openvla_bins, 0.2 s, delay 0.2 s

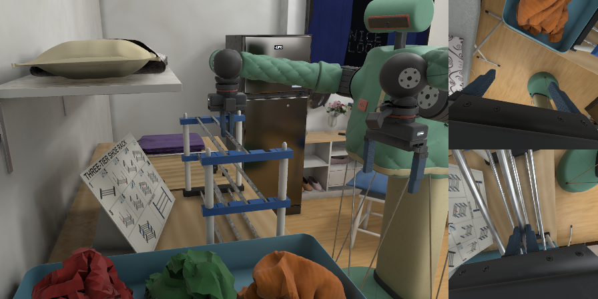R 8 -52 1132, 0 95 31, 97 -7 22, 11. L 347 56 765, 1 95 30, -40 -27 88, 110. Base. Camera 590, -1 -95 -30

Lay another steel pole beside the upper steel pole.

128 128 128 130 128 127 1 128 128 128 128 128 128 255 128 128 128
